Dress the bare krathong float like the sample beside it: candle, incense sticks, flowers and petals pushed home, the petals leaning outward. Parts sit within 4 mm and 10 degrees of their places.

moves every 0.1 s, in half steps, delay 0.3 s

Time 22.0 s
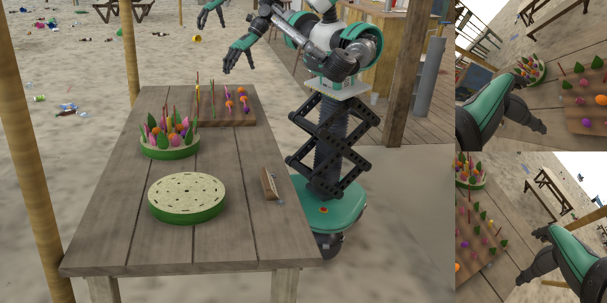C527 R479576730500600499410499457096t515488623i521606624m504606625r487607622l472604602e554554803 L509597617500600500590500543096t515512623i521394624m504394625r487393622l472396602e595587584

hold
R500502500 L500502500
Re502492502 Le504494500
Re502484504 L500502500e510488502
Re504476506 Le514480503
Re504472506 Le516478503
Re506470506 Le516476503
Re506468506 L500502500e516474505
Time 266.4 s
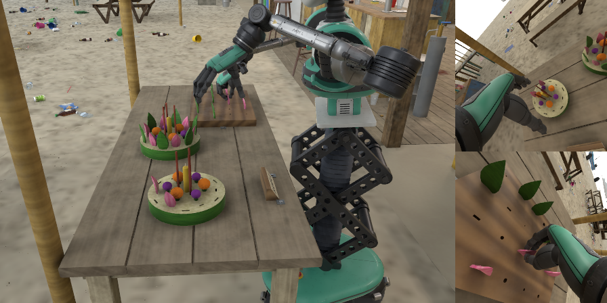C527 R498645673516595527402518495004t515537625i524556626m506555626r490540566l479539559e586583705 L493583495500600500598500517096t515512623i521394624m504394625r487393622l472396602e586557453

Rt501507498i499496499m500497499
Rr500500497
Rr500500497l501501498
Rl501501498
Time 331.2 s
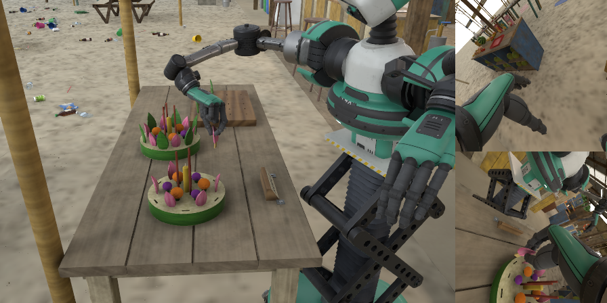C527 R487618513506595470592483466005t515537624i523557626m506557625r490542559l478541554e515566592 L565583373500600500572500570096t515512623i521394624m504394625r487393622l472396602e665557391

R496478496500538500500
R496478494500540500500
R494478494500540500500
R494480494498538500500
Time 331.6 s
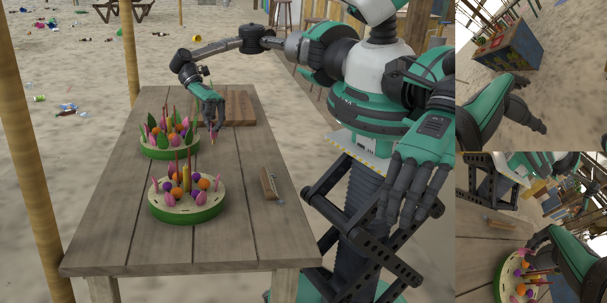C527 R485614512499595469581483444005t515537624i523557626m506557625r490542559l478541554e520566598 L565583373500600500572500570096t515512623i521394624m504394625r487393622l472396602e665557391

R496482492498538500500
R496484490500538502500
R494484488500538502500
R494484488500538500500
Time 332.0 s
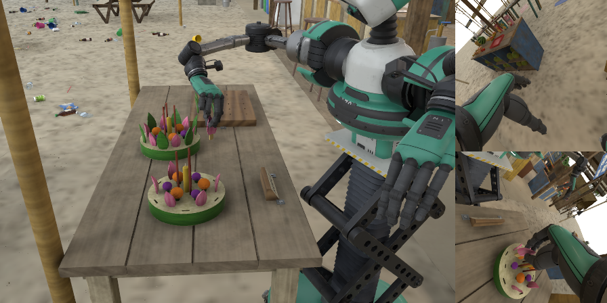C527 R484610511491595471561482423005t515537624i523557626m506557625r490542559l478541554e526566603 L565584373500600500572500570096t515512623i521394624m504394625r487393622l472396602e665557391

R494488488500536500500
R494492488500538500500
R494494488500538500500
R494496490500538500500
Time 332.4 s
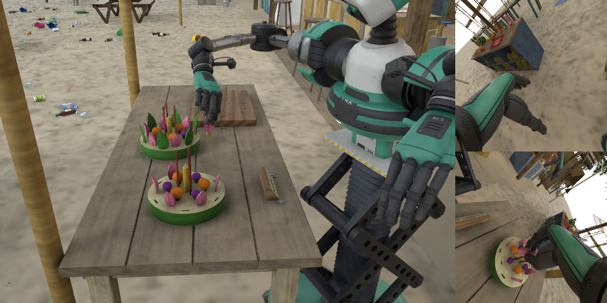C527 R482606509483595475537483409005t515537624i523557626m506557625r490542559l478541554e531566606 L565583373500600500572500570096t515512623i521394624m504394625r487393622l472396602e665557391

R494500488500538502500
R494504488500538502500
R494508488500538500500
R494514488498538500500
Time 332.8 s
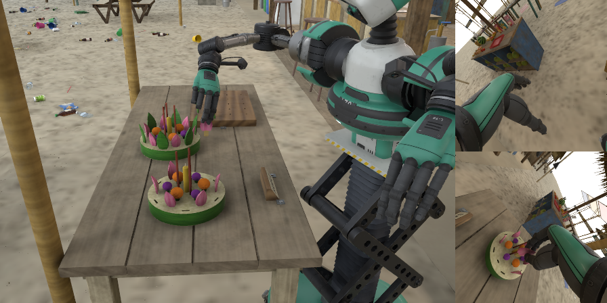C527 R481605507477595481511483402005t515537624i523557626m506557625r490542559l478541554e533566608 L565583373500600500572500570096t515512623i521394624m504394625r487393622l472396602e665557391

R494526488498538500500
R492538488500538500500
R492560488500536502500
R494578490498532502500
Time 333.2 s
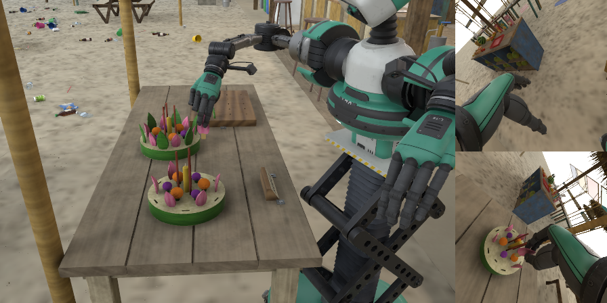C527 R479607504472595488484483403005t515537624i523557626m506557625r490542559l478541554e534567608 L565583373500600500572500570096t515512623i521394624m504394625r487393622l472396602e665557391

R496584494498522500500
R498578496500512500500e479506485
R498562498
R498542500500502502500
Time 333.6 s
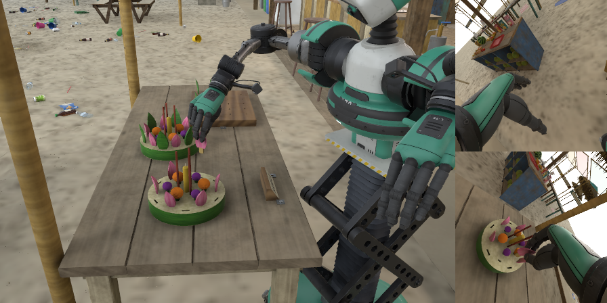C527 R478619502470595495460483410005t515537624i523557626m506557625r490542559l478541554e530568606 L565584373500600500572500570096t515512623i521394624m504394625r487393622l472396602e665557391

R502526502
hold
hold
hold
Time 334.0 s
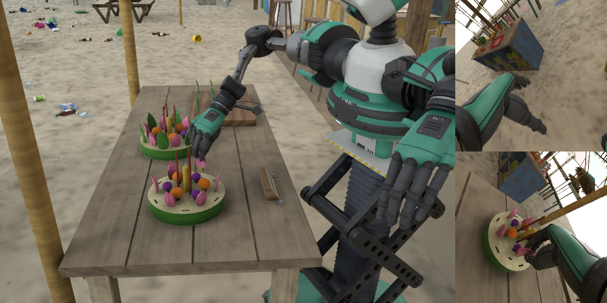C527 R478633502470595497455483412005t515537624i523557626m506557625r490542559l478541554e526570603 L565584373500600500572500570096t515512623i521394624m504394625r487393622l472396602e665557391

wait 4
R500500506492500500500
R498500512486498499500
R500500510488498500500
hold
